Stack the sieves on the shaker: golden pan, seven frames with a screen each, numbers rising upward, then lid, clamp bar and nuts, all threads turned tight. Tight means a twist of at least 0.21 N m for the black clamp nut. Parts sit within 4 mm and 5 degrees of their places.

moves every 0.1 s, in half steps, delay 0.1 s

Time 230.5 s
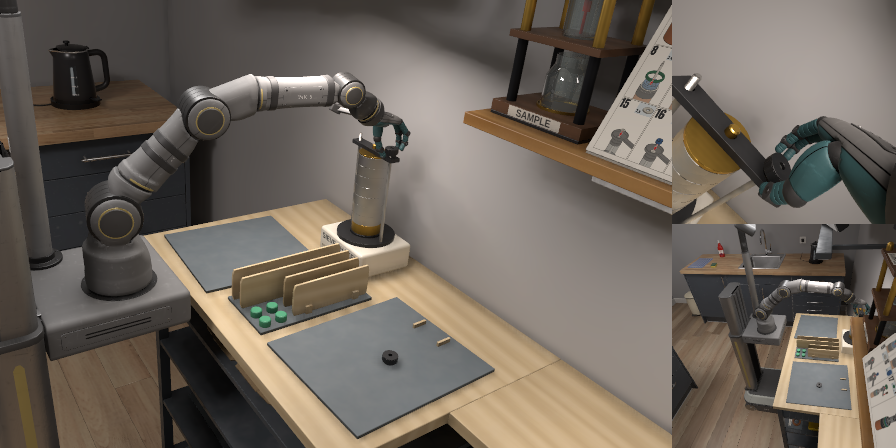C526 R548623611523597511573475564038t513514604i520564606m506564605e449592553

R502496496485418489500
R502500496492452494500
hold
hold
hold
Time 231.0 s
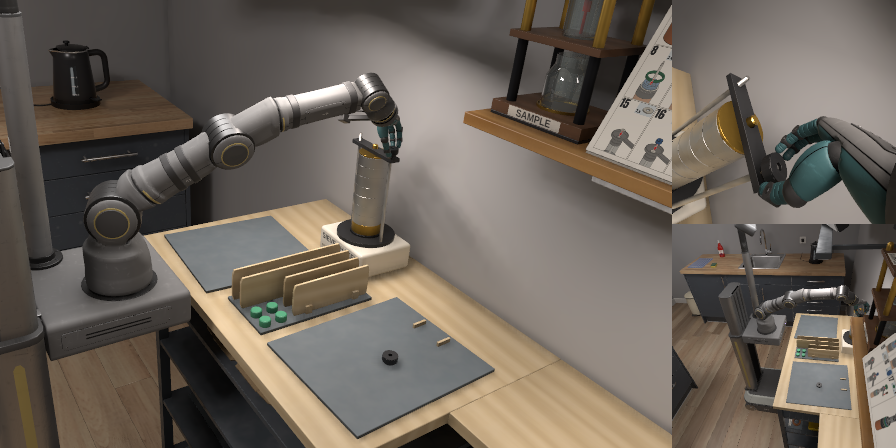C526 R548622611524596513536479591038t513514604i520564606m506564605e461605551

hold
Rt500503500i500496499m500498500
R500498497501504502500t500505500i500494499m500496500
R500498497501506502500i500495500
R500498500504512502500t500504500i500496500m500496500
R500498500507528505500t500498500i500496500m500496500
R500500500511550507500i500501500m500496500
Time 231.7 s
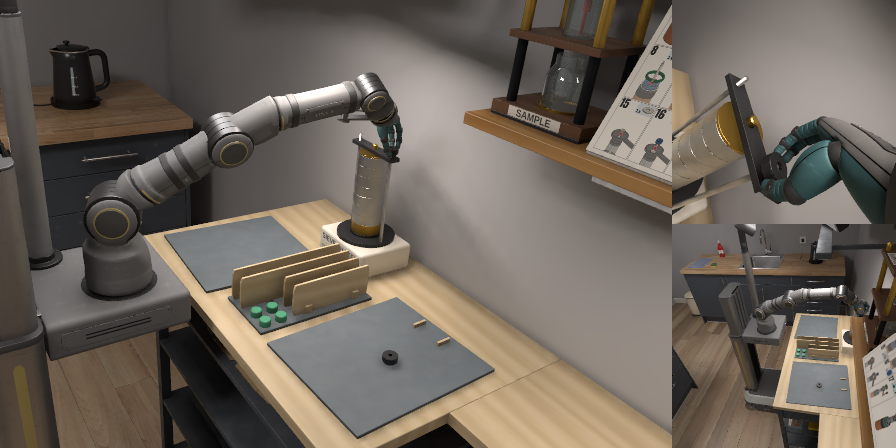C526 R548622610524596513539478589030t513517604i520559605m506560605e460604550

R500500500519578510500m500496500
R499500498524602513500t501505500i499499500m500499500
R499500498530616514500t501510499i499495499m499498499
R500496497531622515500t501515497i499493499m499495498
R502494496532624513500m499493497
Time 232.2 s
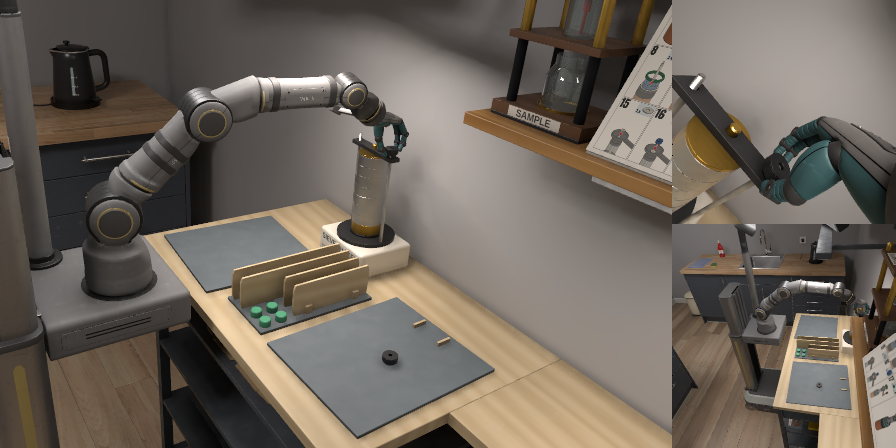C526 R548623611523597512581474552028t513518604i520558605m506559605e449592553

R502492496530624514500t501513497i499492498m500492497
R503492497526612509500t501510498i499493498m500493498
R502492499522596508500t500508499i500494499m500494499
R499494498515562506500t500509498i500496499m500496499
R497496497508532504500t500511498
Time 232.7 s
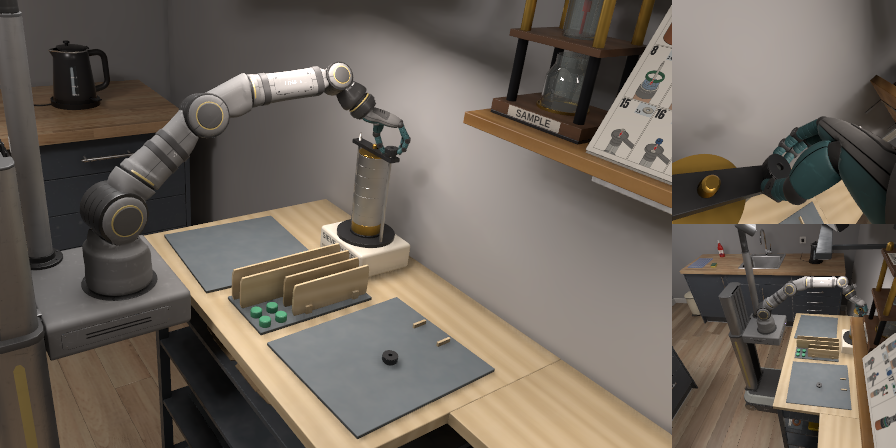C526 R549622611523596513594481471026t513518605i520556605m505557605e447600569

Rt501511498
hold
hold
Rt502511498i499495499m500494498
Rt501506499i499497499m500497499
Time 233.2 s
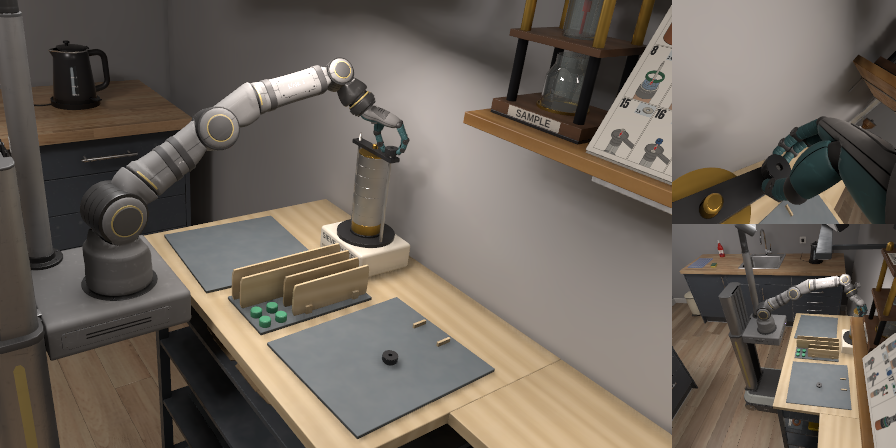C526 R549622611524596513589484457026t512519604i520557605m506558605e451606571

R499496498499498498500t499500500i500499500m499500500
R499496498497486497500t499499500i500501500m500501500
R499498498493470495500t500498500i500502500m500502500
R500498497486440493500t500498500i500503500m500503500
R500500497478408490500t500498500i500503500m500503500
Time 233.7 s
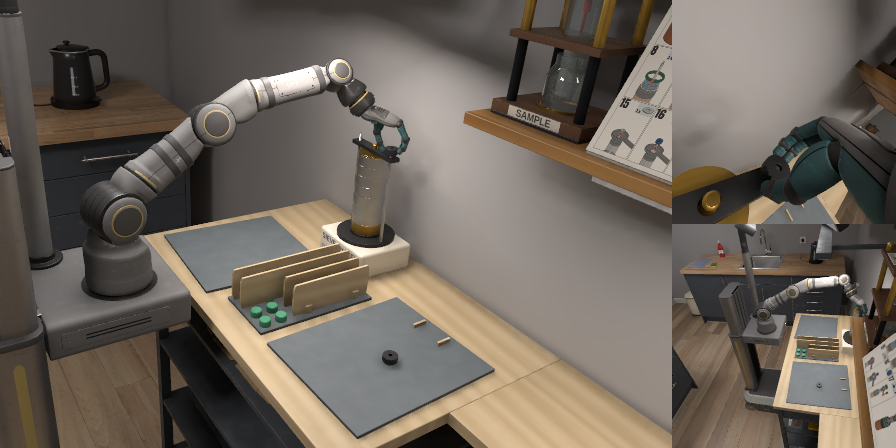C526 R549622611524596513591482463030t512516605i520558605m506559605e448602571

R500502497471384485500t500496500i500504500m500504500
R499502498467372483500t500497500
R498500501468368480500t500499500i500503500
R500496503468366480500t500501500
R503492500472374482500
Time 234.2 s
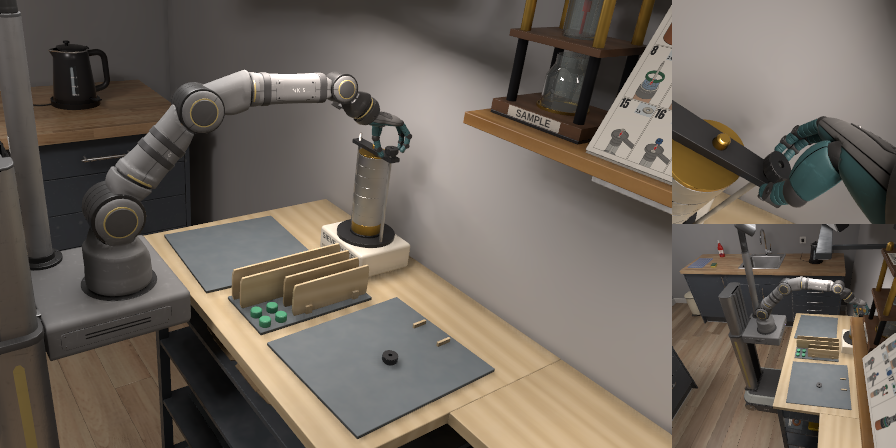C526 R548623611523597511588475541038t512513605i520563605m506564605e447591556

R503492497477394485500t501501500
R503494495487424490500
R502498496493458495500
hold
R499500498500494500500
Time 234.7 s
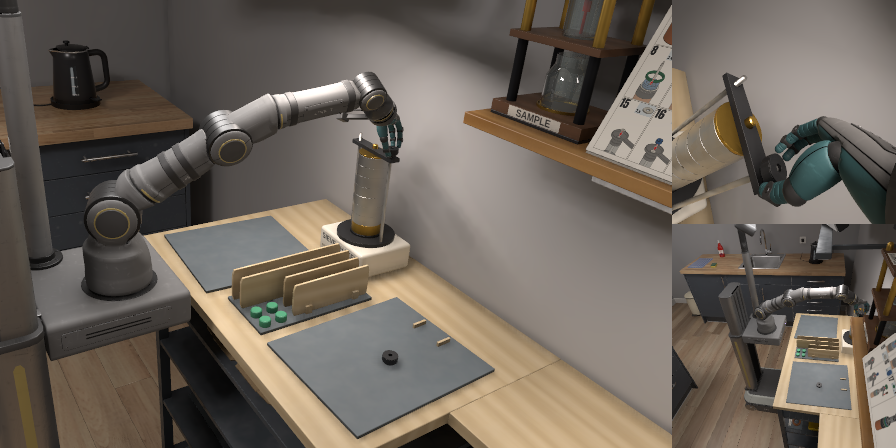C526 R549622611524596512538479590037t513514605i520564605m506564605e461604551

hold
hold
hold
R500500500500502500500t500503500i500497500m500497500
R500500500501504502500t500506500i500495500m500495500
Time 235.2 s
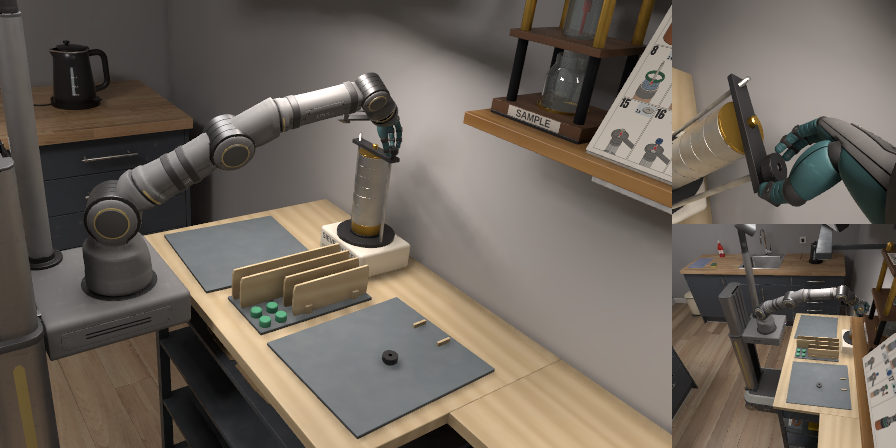C526 R548622611524596513536479591037t513514605i520564605m506564605e461605551

R502498499501506502500i500495500m500495500
R502498499504512502500t500502500i500495500m500495500
R500498500508528504500t500499500i500495500m500495500
R500500500512550505500i499495500m500499500
R499500498519578510500t500508498i499499499m500499499
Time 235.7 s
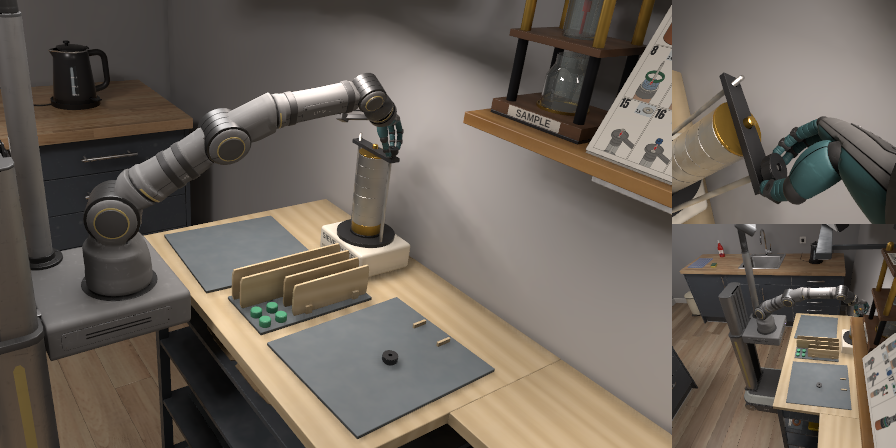C526 R549622611524596513545477586029t513516605i521557606m506557606e459602550

R499500498524602513500t501514497i499498499m500497498
R500500497529616515500
R500498497531622515500i499495499m500495498
R502496499533624514500t503512498i499494499m499493498
R502494499532622513500t503513497i499492498
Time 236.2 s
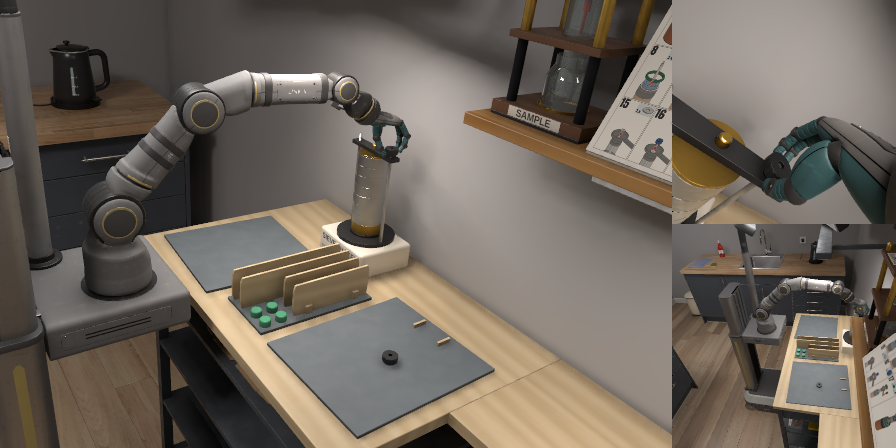C526 R548623611522597513593475528026t512520604i520558605m506559605e446591556

R502494499527612511500
R502494499521596509500
R500494500515564506500
hold
hold
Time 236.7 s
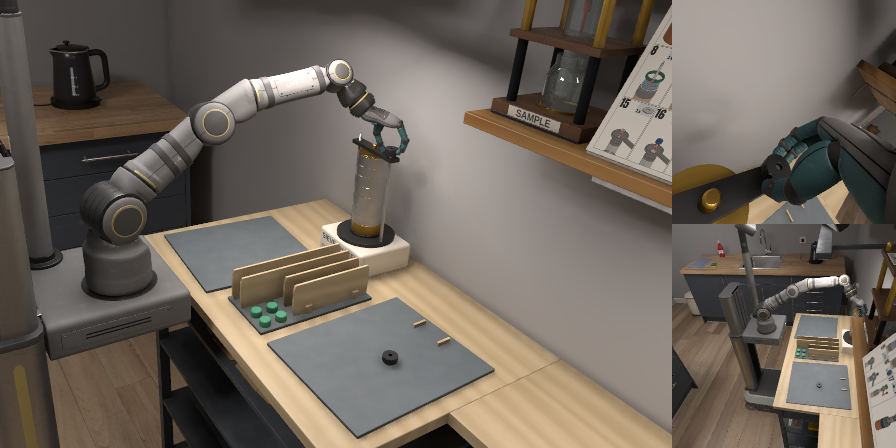C526 R549622611524596513590483459025t512519604i520556605m505556605e449603571

hold
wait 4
R496494498
hold
hold
hold
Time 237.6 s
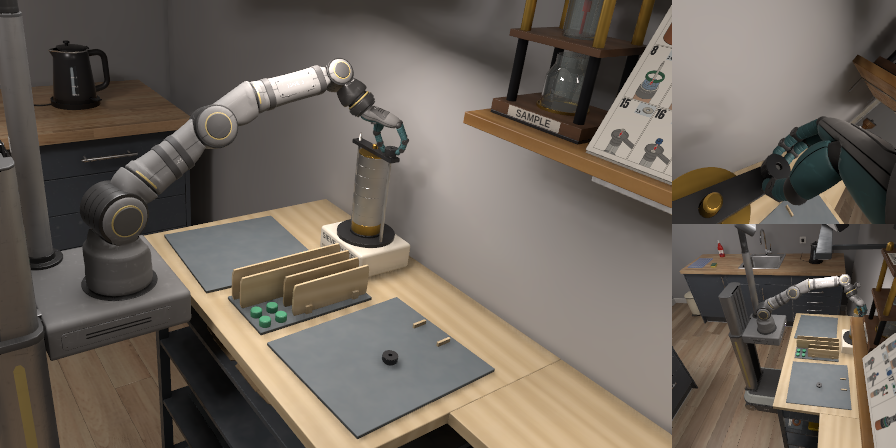C526 R548622611524596513589484457025t512519604i520557605m505557605e450605571

hold
R499494498500498500500t501507499i499497499m500497499
R499494498499494498500t500499500i500499500m500499500
R499494498495478497500i500501500m500501500
R499496498489458493500t500499500i500502500m500502500
R499500498481424490500t500498500i500502500m500502500
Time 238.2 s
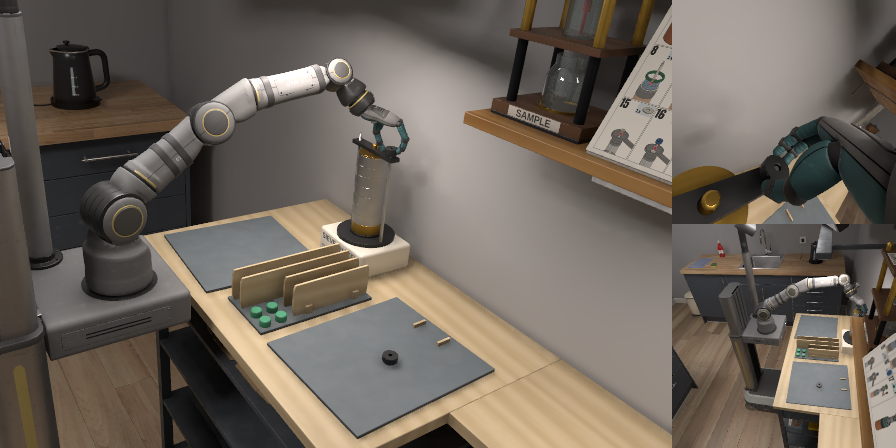C526 R548622611524596513591482464028t512517604i521559605m504558605e449603571

R499504498474396488500t500497500i500503500m500503500
R499504498469376485500t500496500i500503500m500503500
R500502500467368483500t500498500i500504500m500503500
R501496502468366480500
R503494500470370480500
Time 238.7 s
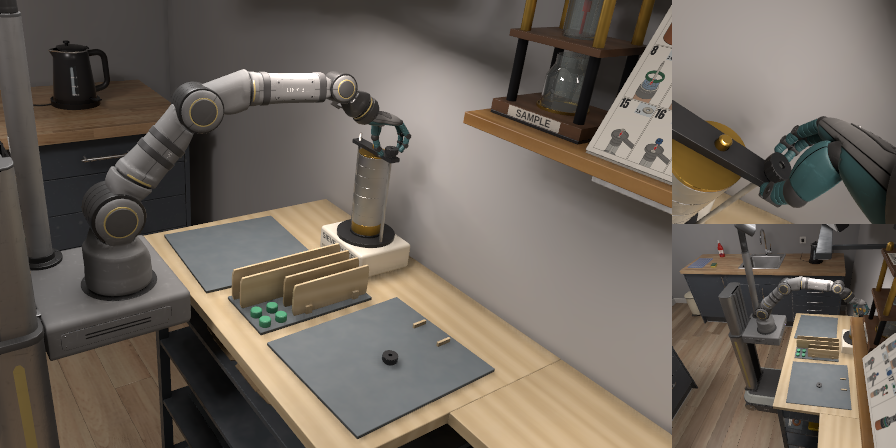C526 R548623611523597512587475541036t512514604i521563605m504563605e445591558

R503492497476386484500t501500500m501501500
R503494495481408487500
R502496493489442493500i499500500
R502500493495470497500
hold
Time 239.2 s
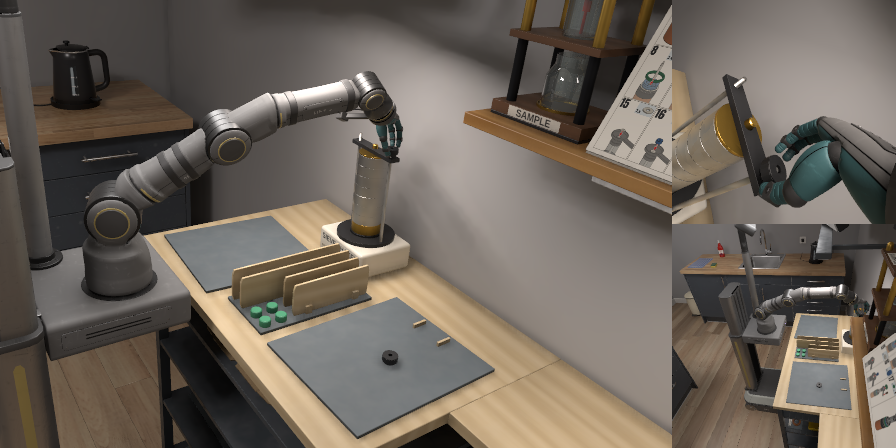C526 R548622611524596512538479590037t513514604i520564605m505564605e460603550

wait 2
R500500500
hold
Rt500503500i500497500m500497500
R500500500500502500500t500505500i500495500m500495500
R500500500501504502500t500505500i500495500m500495500
R502500499503506500500t500504500i500495500m500495500
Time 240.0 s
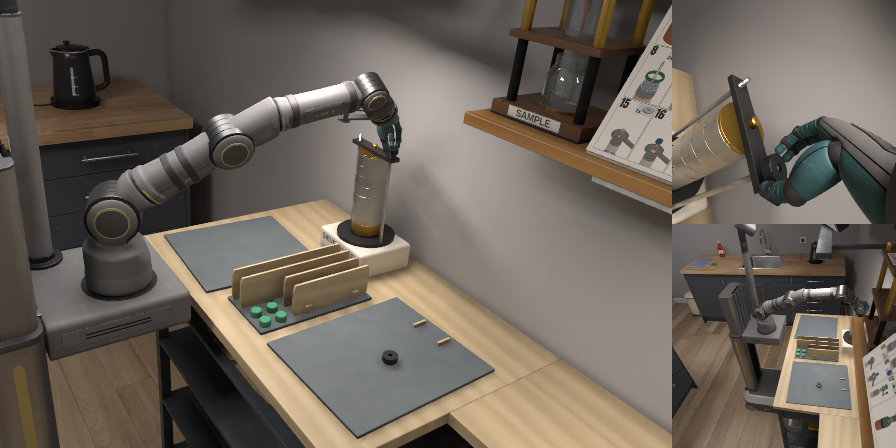C526 R548622611524596513536479591033t513516604i520562605m505561605e461605551

R500500500504510502500t500499500i500495500m500495500
R500500500508528504500t500500499i500499500m500499500
R500500500512550508500t500506499i500498499m500498499
R499500498517580511500t501513498i500496499m500496498
R499500498524602513500t502516497i499494498m500494497
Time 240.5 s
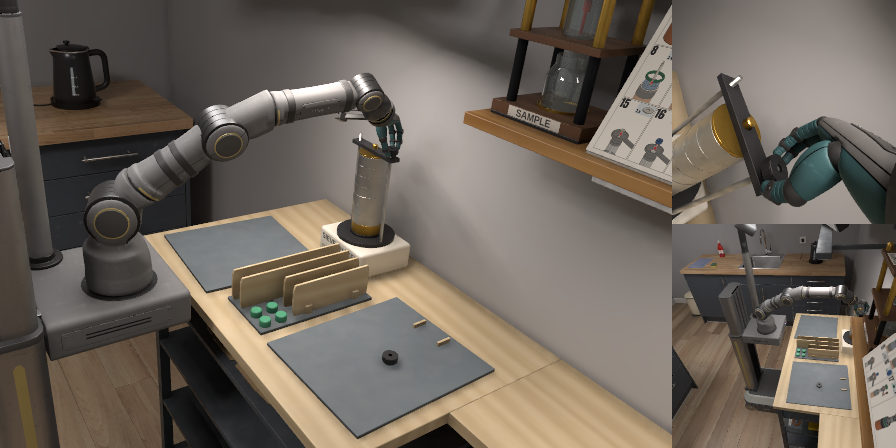C526 R548622611524596513549477584028t512517604i520558605m505558606e457599549

R499500498529618515500t503514497
R500498497533622514500t504514497i499493498m499492497
R502496499533624514500t505512498
R502494499532624513500i499491498
R500494500527614511500
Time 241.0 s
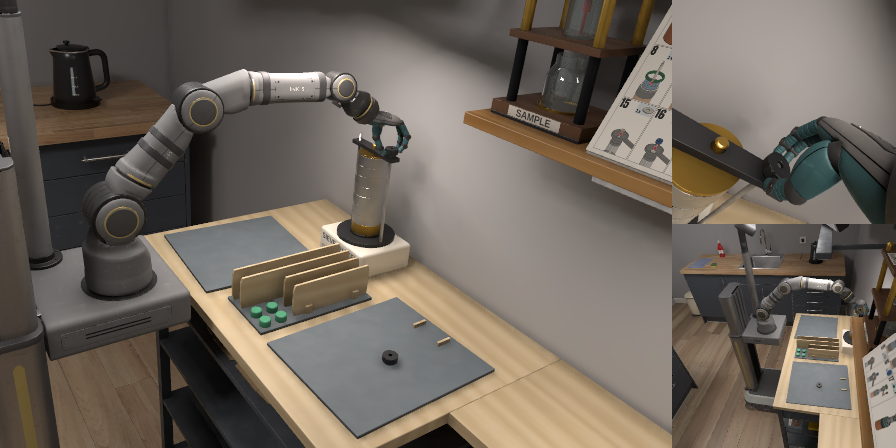C526 R548623610522597513595476519026t512520604i520559605m505558605e444591560

R498494501522596508500t502513497m500494498
R498496501514564504500
hold
hold
hold
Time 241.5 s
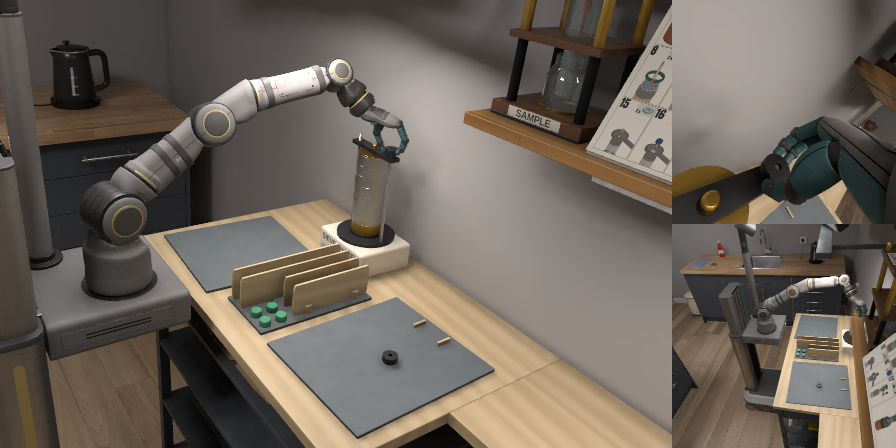C526 R548622610524596513589483458025t512519604i520557605m505556604e449604571

Rt503510498i499495499m500498500
hold
Rt502505499i500497499m500498500
R498498501500498500500t499500500i500499500m500499500
R500498500497486500500t500499500i500501500m500500499
R500498500492470496500t500498500i500501500m500501499
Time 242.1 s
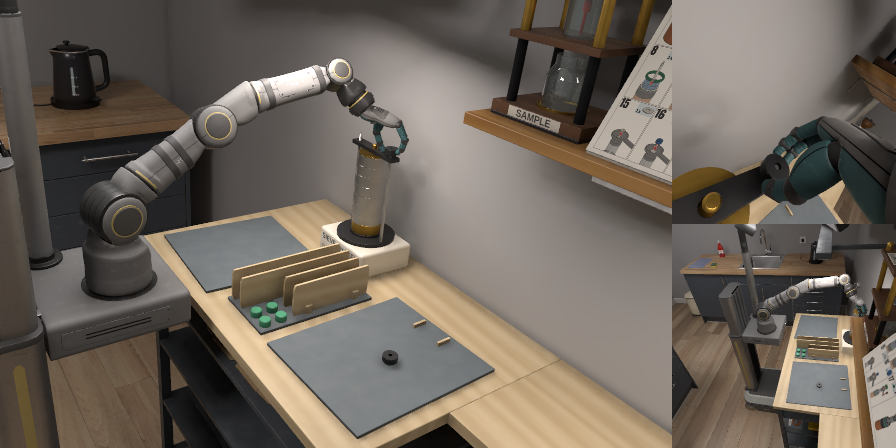C526 R548622610524596513589483457028t512518604i520559606m505557605e450605572

R500498500485440492500t500498500i500502500m500502500
R499500498477408488500t500497500i500502500m500503500
R499502498471382485500t500497500i500503500m500504500
R499502498467370483500
R500498500468366480500t501499500i500503500
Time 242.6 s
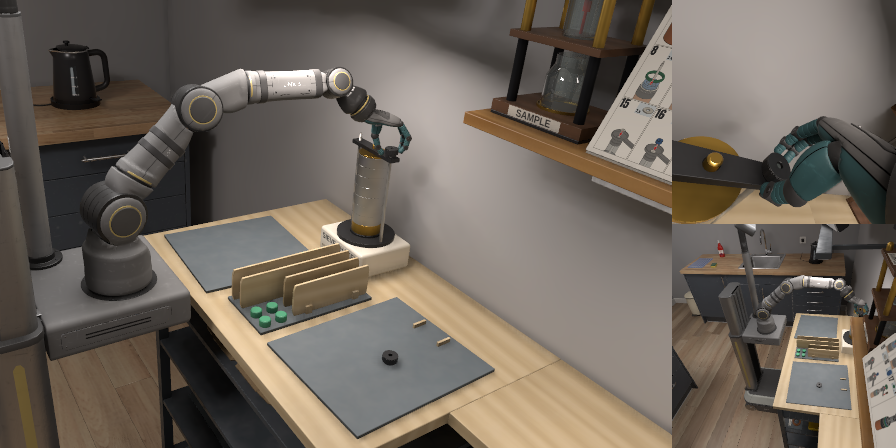C526 R548623611523597512596476513035t512514604i520562606m505562605e444593564

R501494502468364480500t501500500m500502501
R503492500472374482500
R503492497477394485500m501501500
R502496493487424490500
R502498493493458495500
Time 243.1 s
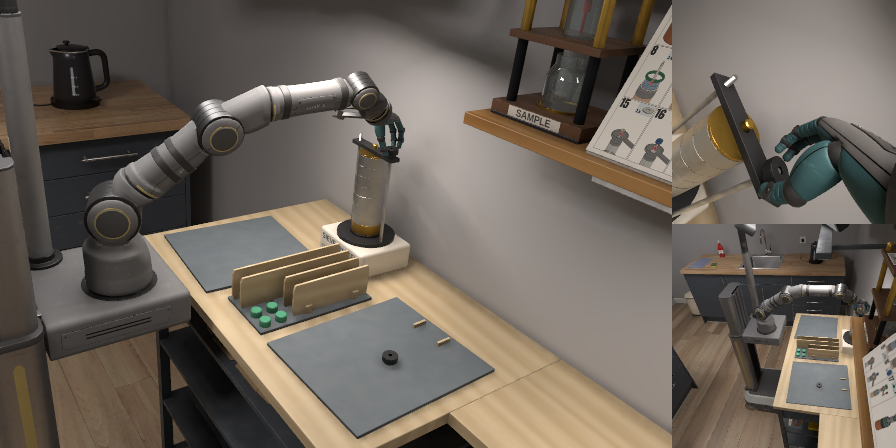C526 R548622611525596512547478586037t512514604i520564606m505564605e456598550

hold
hold
hold
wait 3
R502502499
hold
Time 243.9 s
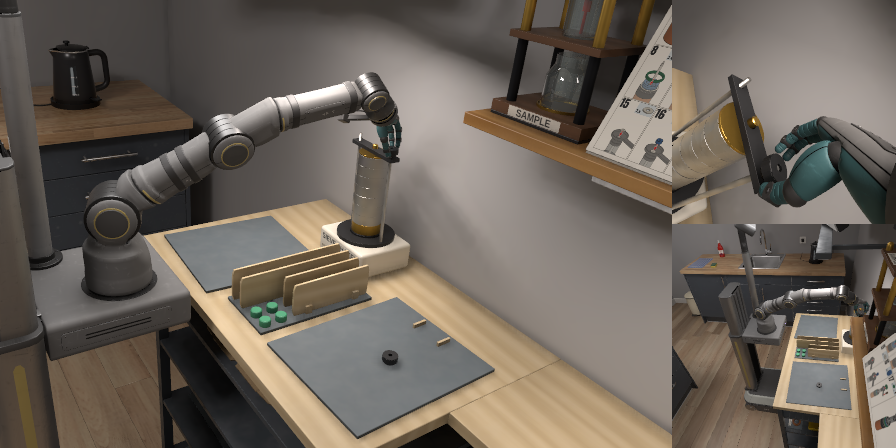C526 R548622611524596513536479591037t512514604i520564606m506564605e461605551

hold
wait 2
Rt500505500i500494500m500496500
R500500500500502500500
R500500500501506502500t500505500i500494500m500496500
R500498500504512502500t500499500i500494500m500496500
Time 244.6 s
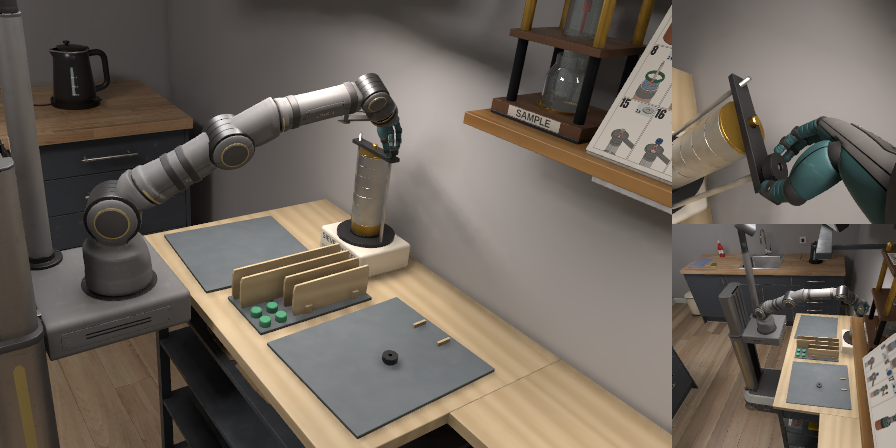C526 R548622611524596513536479591031t513517605i520560606m506561605e461605551

R500498500507528505500t500499500i500498500m500496501
R500500500512550508500m500496500
R500500500519580510500m500495500
R499502498524602513500t501506499i499495499m500498499
R500500497530618514500t501512498i499493498m499496498
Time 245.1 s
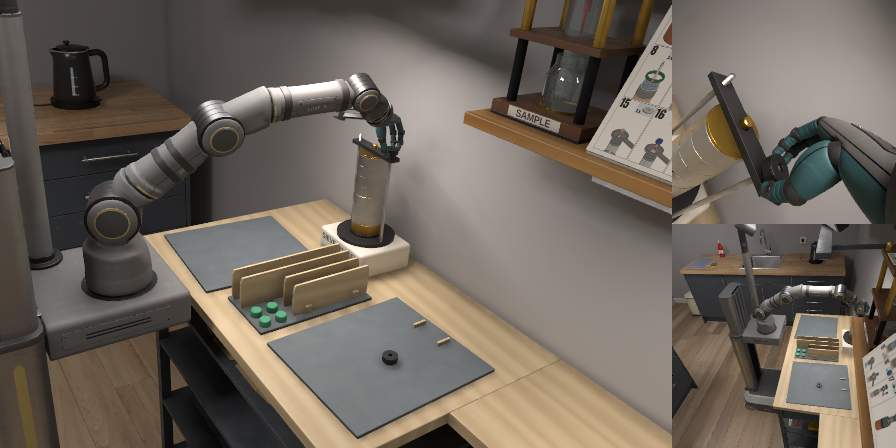C526 R548623611523596512558476578029t512515605i520557606m506557606e455596550

R500498494531624515500t502516497i499492498m499493497
R502494496533626514500t502513497i499492498
R502492496532624513500m500492497
R500490497527614511500
R500492497522596508500t501508498i498493498m500495498
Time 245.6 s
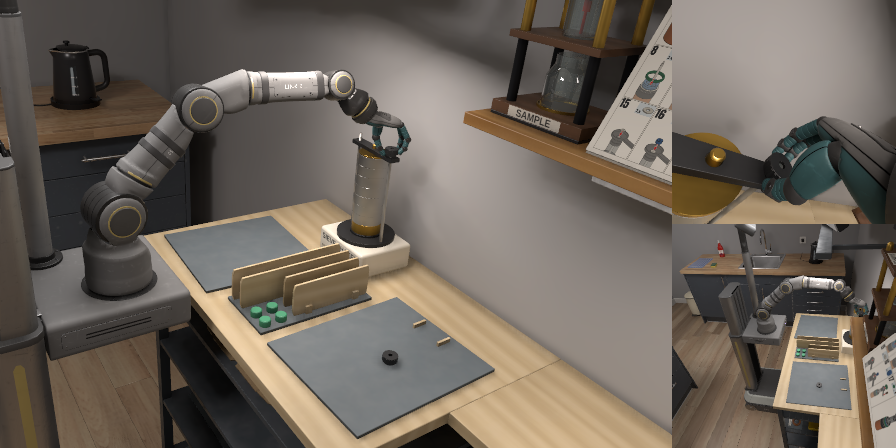C526 R548623611522597514597478501025t512518604i521556606m505557605e444594564

R499494498514564504500
R496494498i499495499m500497499
Rt502510499
R496494498501502502500
hold
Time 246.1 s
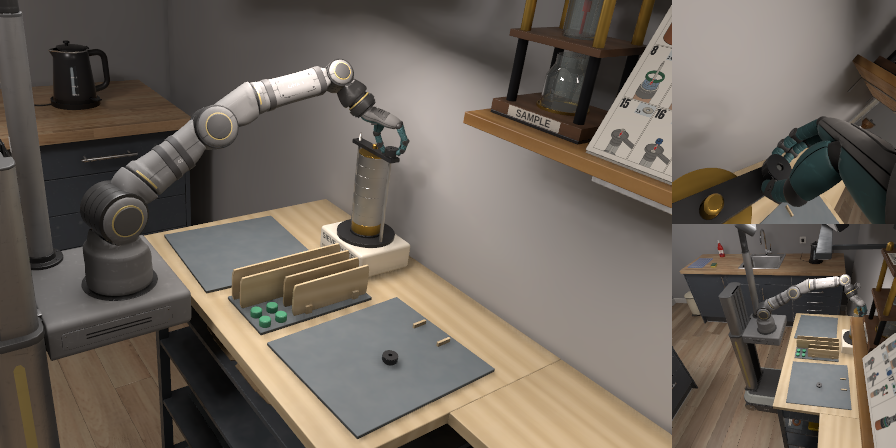C526 R549623611525596513588483456026t512518604i521555606m505557605e450605572

R499496498i498493498m500495498
Rt501510498i498492498m500494498
Rt502512497i498491497m500493497
hold
Rt501506499i499496499m500496499
R497496497499498498500t500500501i500501500m500500501
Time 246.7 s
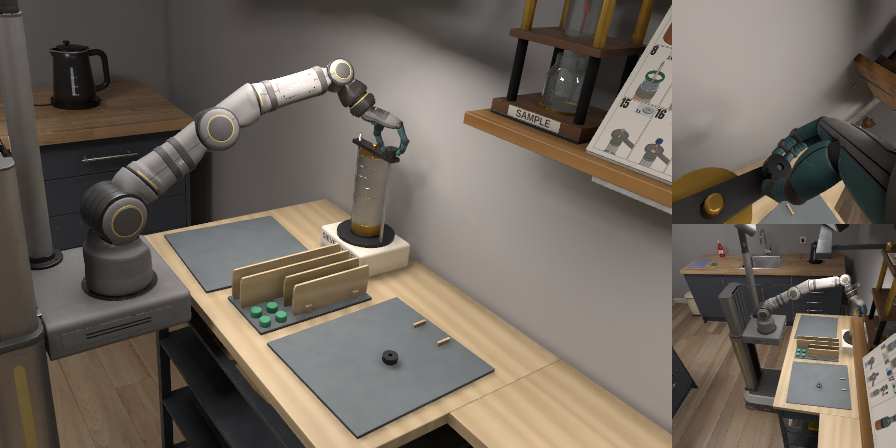C526 R549623611524596513589484457025t512518604i520555606m505557605e451606572

R499496498497486497500t500499500i500501500m500501500
R499496498493470495500t500499500i500502500m500502500
R499498498485440492500t500498500i500502500m500502500
R499500498477408488500t500497500i500503500m500503500
R499504498470382486500t500496500i500508500m500505500
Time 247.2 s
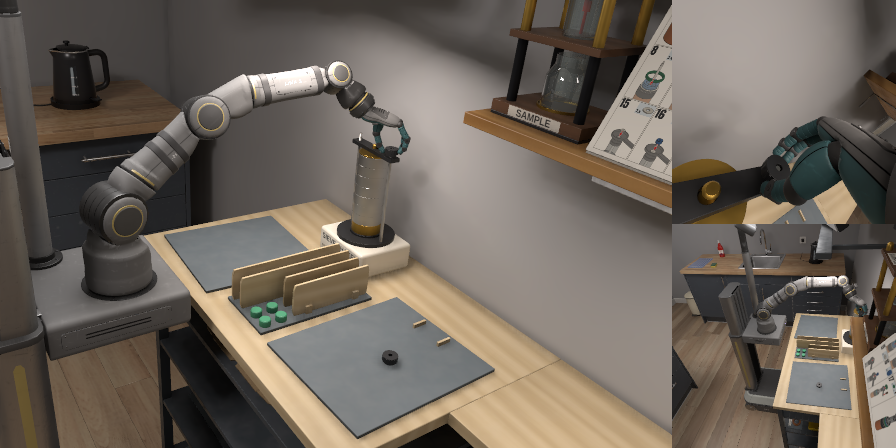C526 R549622611524596513595479477031t512516605i521559606m505560606e446599570

R499502498467370483500t501498500i500506500
R500500500466366482500t501500500
R501496502468364480500
R503492500472374482500i499499500
R503492497480392486500
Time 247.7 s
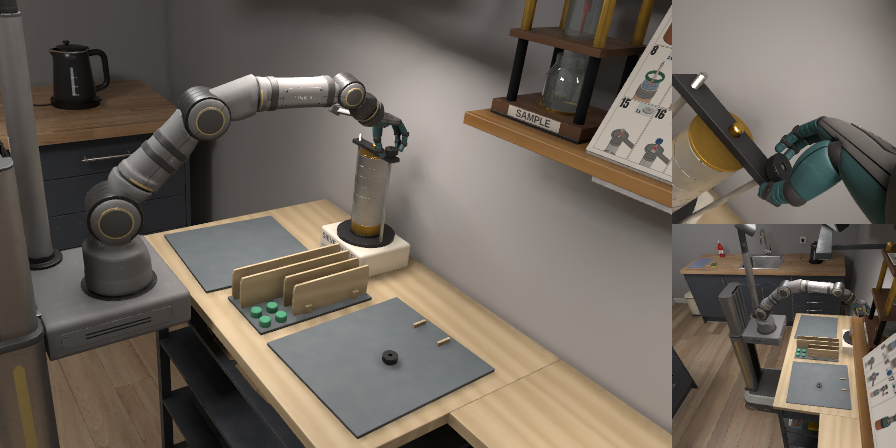C526 R548623611523597510571476566038t512514605i521565606m505564606e449592553

R503494495487424490500
R502498493493458495500
hold
hold
R500500497500498500500
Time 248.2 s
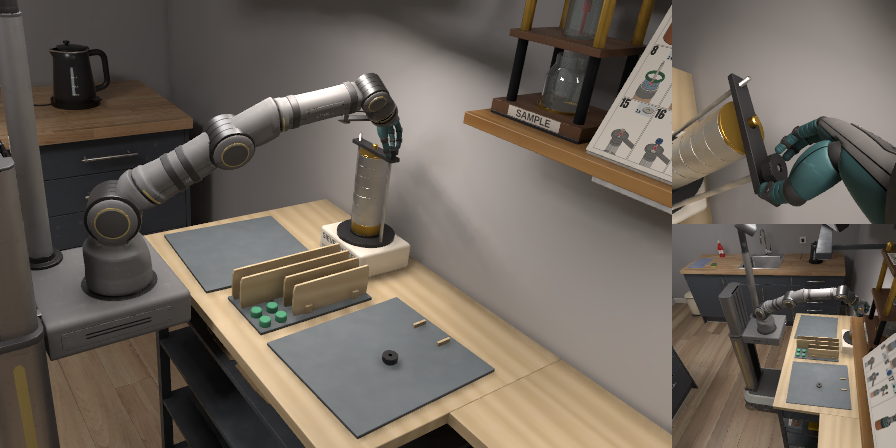C526 R548622611524596513536479591038t513514605i520564606m505564606e461605551

hold
hold
R500500500501502502500t500503500i500495500m500496500
R500498500501504502500t500506500i500492500m500494500
R500498500501506502500m500494500
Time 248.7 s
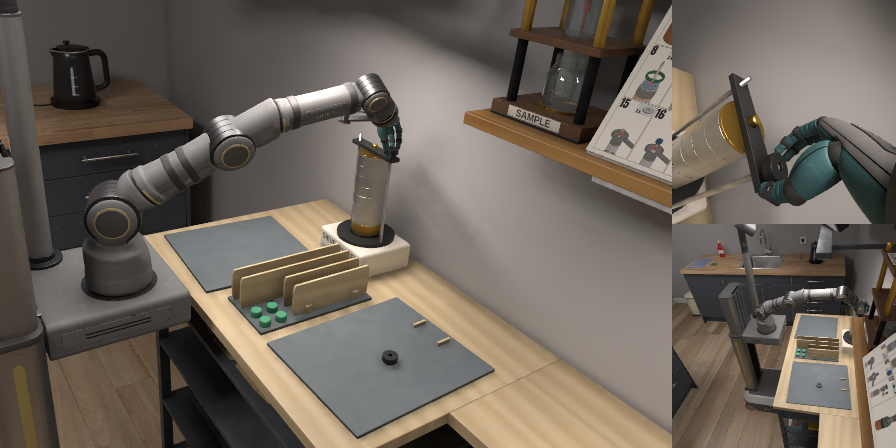C526 R548622611524596513536479591034t513515605i520561606m505563606e462606551

R500498500503512500500t500505499i500492499m500494499
R500498500507528502500t500500499i500497499m500494499
R500500500512550505500m500497500
R499500498519580510500t501508499i500495499m500499499
R499500498526602515500t502514498i499493499m500497499
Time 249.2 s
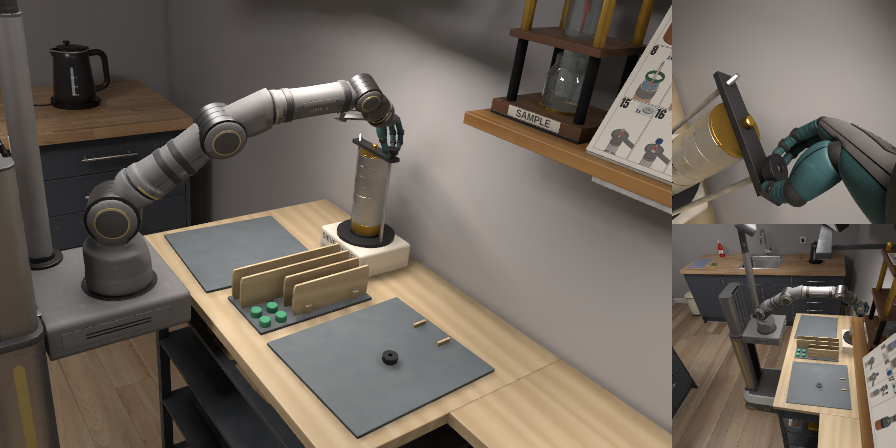C526 R549623611524596513553476581028t512516604i520556606m505556606e457599549

R500500497530618517500t503517497i499492498m500494498
R500498497531624515500i498491498
R502496499533626514500i498490497m499493497
R500494500532624513500t505514497
R500494500527614511500
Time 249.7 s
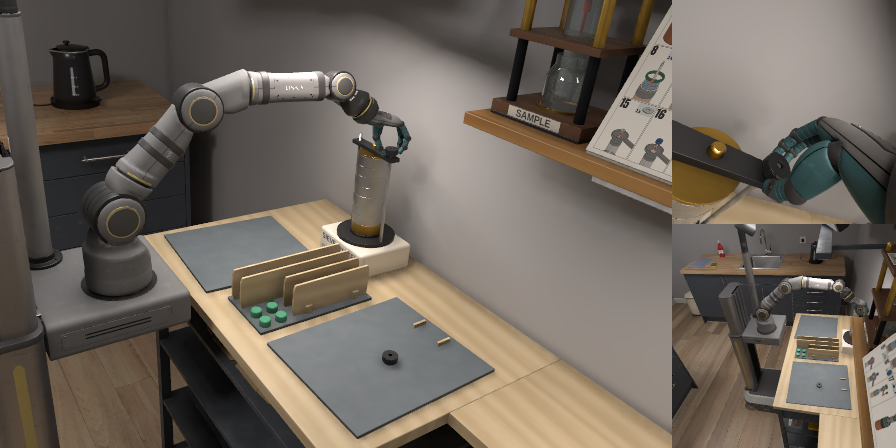C526 R548623610522597513597477510026t511519604i520557606m505557605e445592560

R500494500522596508500
R498496501514564504500
R498496501507534502500m500496499
hold
hold
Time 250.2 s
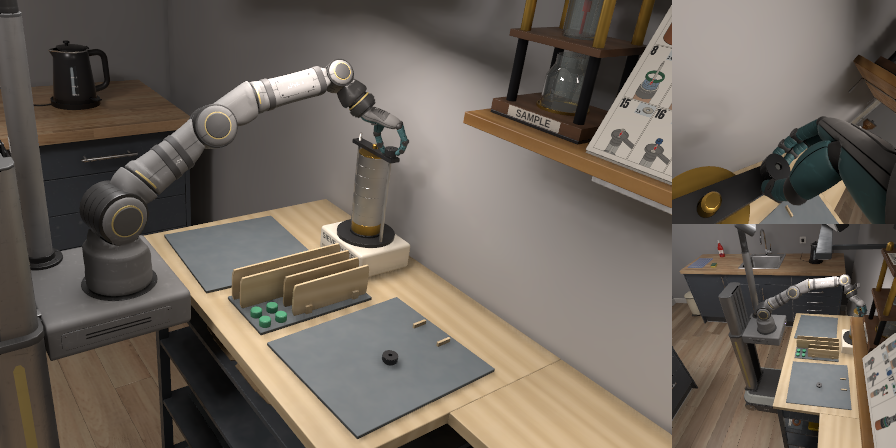C526 R549623610524596513589484457026t512518605i520556606m505556604e450605571

hold
hold
R498496501500498500500t502508499i500495499m500498500
R498496501499494498500t501500500i500499500m500499500
R498496501495478497500t500499500i500501500m500501500
R498498501490456495500t500499500i500502500m500502500
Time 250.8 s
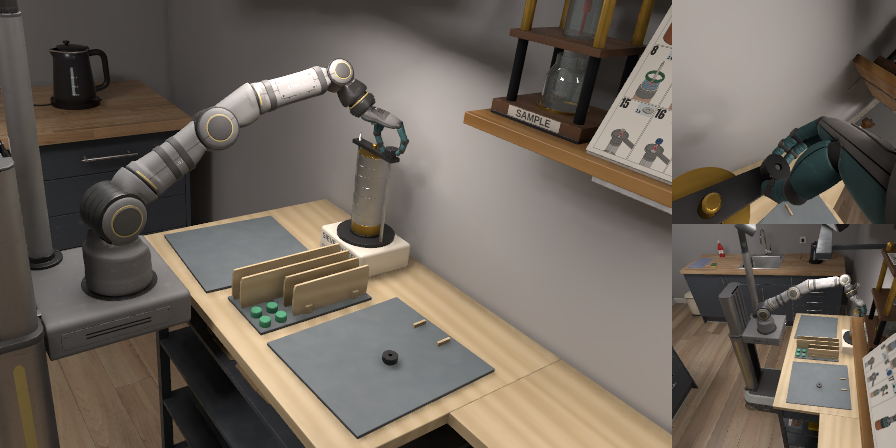C526 R549623610524596513589483457027t512517605i520557606m505556605e450606572

R498500501482422491500t500498500i500502500m500502500
R499502498474394488500t500497500i500503500m500503500
R499502498469374485500t501497500i500507500m500506500
R500500500468368480500t501499500i500505499
R500498500468364480500m501503500
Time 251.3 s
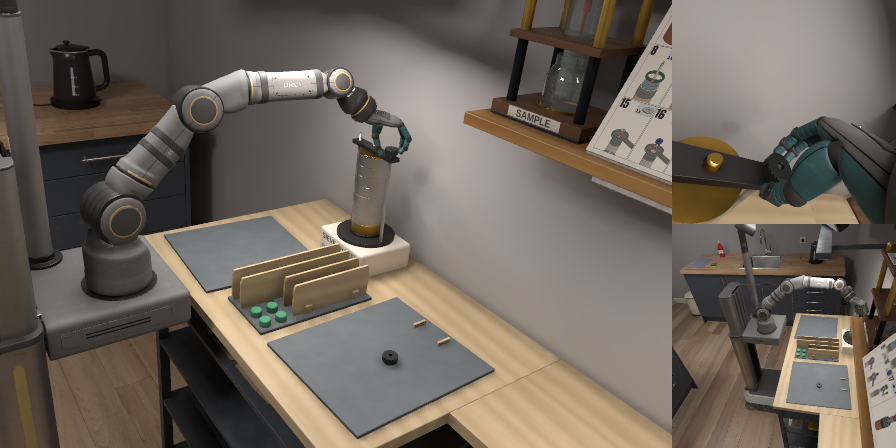C526 R548623611522597512596476513035t512514605i520561606m505561605e444592562

R503494500470368480500t500501500
R503492497476384484500
R503492495481406487500
R502496493488442492500
R502500493495470497500t500501500
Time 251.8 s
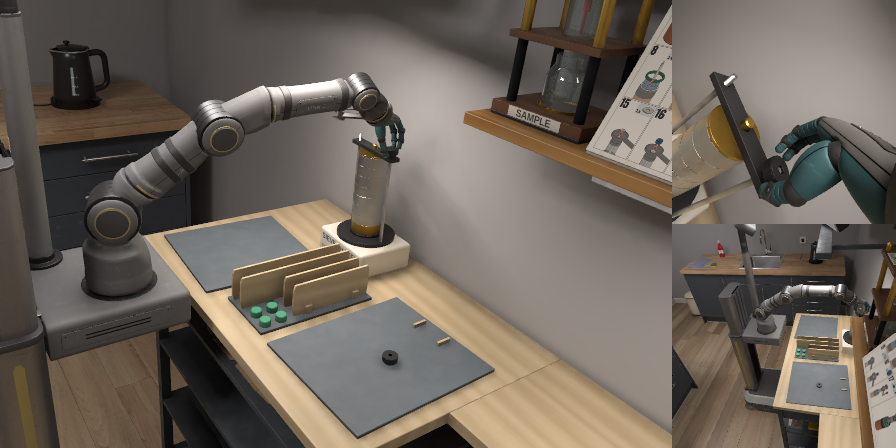C526 R548622611524596512547478585038t512514605i520564605m506564605e458600550

hold
hold
hold
hold
R500500500500502500500t500506500i500495500m500495500
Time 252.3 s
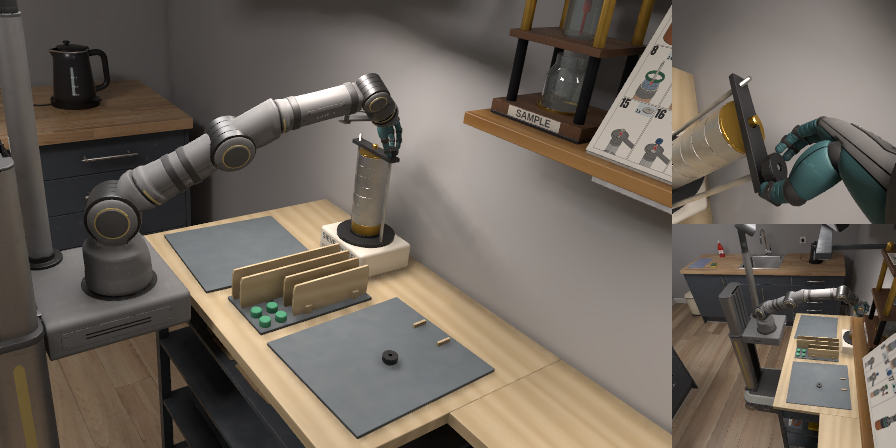C526 R548622611524596513535479591037t512515605i520564605m506564605e462606551

R500500500501504502500
R500498500503506500500i500495500m500495500
R500498500504512502500t500499500i500495500m500495500
R500498500508528504500i500495500m500495500
R500500500511550507500t501503499i499500500m500499500
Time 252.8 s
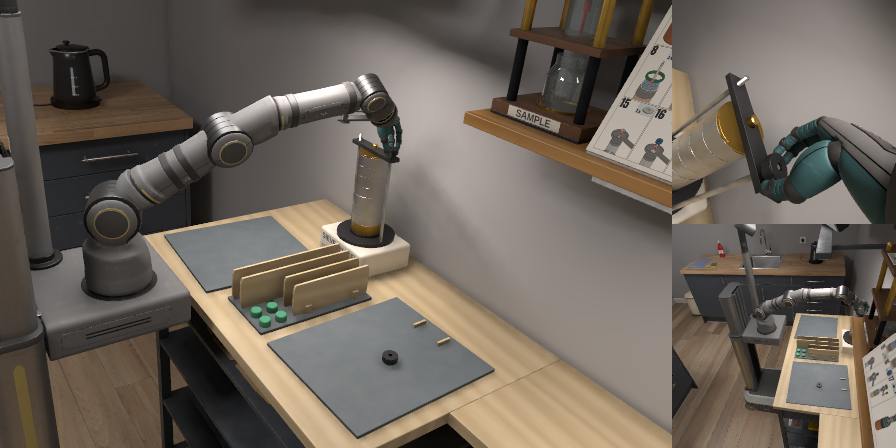C526 R548622611524596513539478589029t512516605i520558605m506558605e461604550

R499500498517580511500t501510498i499500499m500499499
R499500498524602513500t502516497i499497499m500497498
R499500498530618514500t503517497i500494499m499494498
R500498500533624514500t504515497
R500496500533626514500i499493498
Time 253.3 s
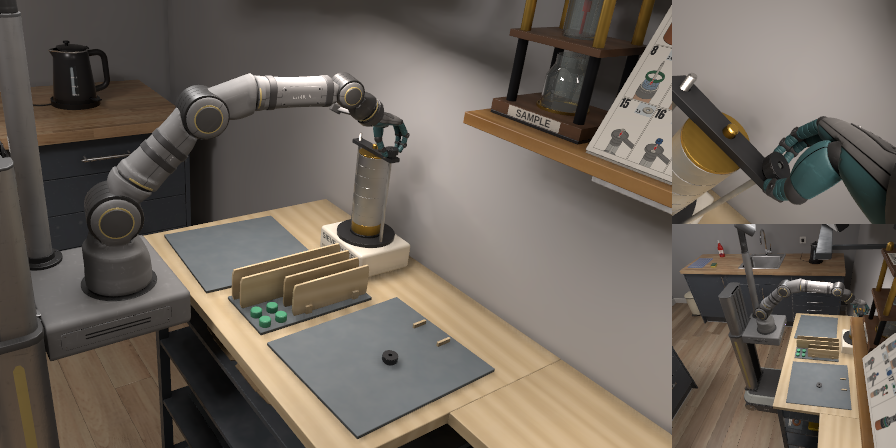C526 R548623610523597512586474545026t511520604i520558605m505558605e448592553

R501496502532624513500t504513497m500492497
R501494502527614511500
R501494502522598508500
R500496503515564506500m500495499
R500496503507534502500
